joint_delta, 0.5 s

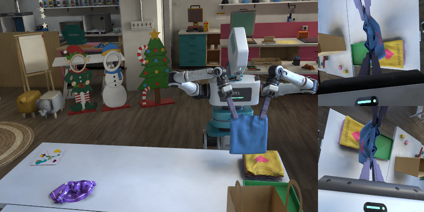R joints 125 34 -94 94 107 -76 -30, 527 -71 1090, 42 30 -86, 90 -3 43, 9. L joints 111 32 -75 92 96 -87 -32, 531 70 1089, 40 -32 -86, -90 2 -43, 7. Torso joints 256. Base. Camera 2020 -362 1725, -93 -7 -35, -6 100 -4

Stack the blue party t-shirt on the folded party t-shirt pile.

R537453503559519498632498 L492592534582556465482499 B500500500
